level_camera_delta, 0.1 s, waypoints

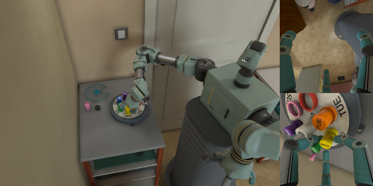R -67 1020 895, -30 90 31, -27 23 -94, 42, tips 0 -30 146, 24 14 146, -25 14 146. L 284 710 314, 0 100 0, -41 0 91, 142, tips 0 82 147, 71 -41 147, -71 -41 147. Base. Camera 1930, 0 71 71, 100 0 0

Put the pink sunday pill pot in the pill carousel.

R500475500500500500505t500498500i503502501m498502501 L500500500500500500500 B500501500
